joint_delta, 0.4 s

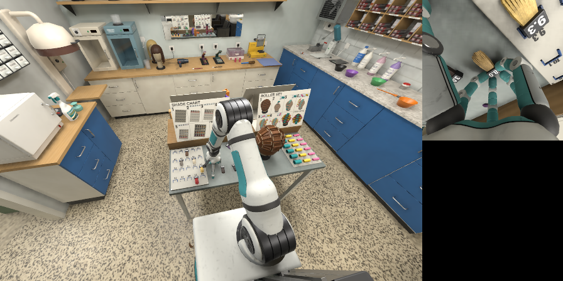R joints -7 50 108 -15 13 33, 582 48 19, 17 -4 -99, 96 -21 17, 93, tips 0 -119 127, 18 -4 144, 13 19 147, -13 18 147, -17 -2 145. Torso joints 762. Base. Head -11 48. Camera 20 173 906, 65 -13 -75, -19 -98 0

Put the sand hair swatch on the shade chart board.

R483482454547562447499t500500500i486501493m500500500r500500500l514500492 B500500500
